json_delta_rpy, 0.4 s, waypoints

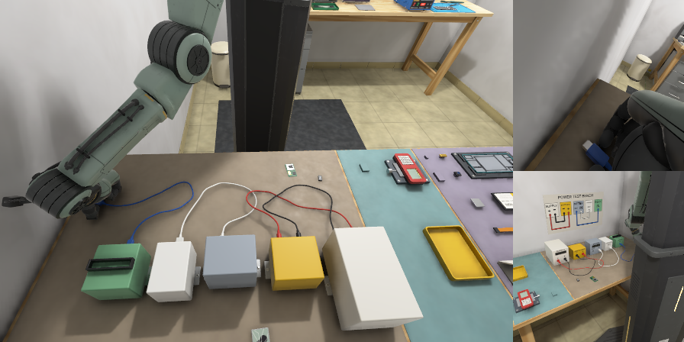R 511 -291 -3, 9 -22 -97, -93 -36 0, 14, tips 22 33 128, 23 80 130, 8 53 90, -13 48 79. Base. Camera 739 207 564, -63 -16 -76, -27 96 3

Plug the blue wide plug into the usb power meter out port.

{"arm": {"position": {"x": -0.6, "y": 0.3, "z": -1.4}, "rotation": {"roll": -0.1, "pitch": 0.2, "yaw": 0.0}, "grip": 0.10, "thumb": {"thumb_x": 0.1, "thumb_y": 3.0, "thumb_z": 1.0}, "index": {"index_x": 0.0, "index_y": -3.0, "index_z": 1.0}, "middle": {"middle_x": 0.0, "middle_y": 0.0, "middle_z": 0.1}, "ring": {"ring_x": 0.0, "ring_y": 0.0, "ring_z": -0.3}}, "base": {"forward": -0.1, "left": 0.0, "turn_left": 0.0}}
